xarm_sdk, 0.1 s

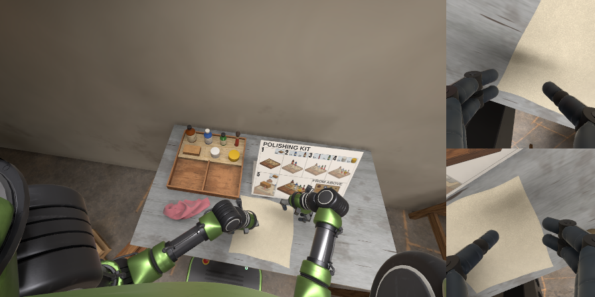R 361 -247 113, -3 -5 -100, -38 -92 6, 53, tips 0 -36 146, 12 34 146, -12 34 146. L 266 -36 106, -2 3 -100, 28 -96 -4, 54, tips 0 36 145, 12 -35 146, -12 -35 146. Base. Camera 99 11 977, 52 8 -85, 16 -99 0
right.set_servo_cartesian([361.2, -247.5, 112.9, 176.5, 0.5, -22.3])
right.set_gripper_position(359)
right.move_thumb(0.0, -36.0, 145.7)
right.move_index(11.5, 34.4, 146.4)
right.move_middle(-11.5, 34.4, 146.4)
left.set_servo_cartesian([266.3, -35.6, 106.1, -177.7, 0.7, 16.3])
left.set_gripper_position(363)
left.move_thumb(0.0, 36.0, 145.3)
left.move_index(11.5, -35.0, 146.3)
left.move_middle(-11.5, -34.8, 146.3)
base.move(0.0, 0.0, 0.0)

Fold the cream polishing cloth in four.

right.set_servo_cartesian([376.8, -186.2, 84.4, 178.9, 0.0, -11.8])
right.set_gripper_position(360)
right.move_thumb(0.0, -36.2, 145.7)
right.move_index(11.5, 34.7, 146.5)
right.move_middle(-11.5, 34.7, 146.5)
left.set_servo_cartesian([237.1, -95.5, 80.7, -179.2, 0.8, 3.3])
left.set_gripper_position(365)
left.move_thumb(0.0, 36.6, 145.7)
left.move_index(11.5, -35.3, 146.3)
left.move_middle(-11.5, -35.1, 146.3)
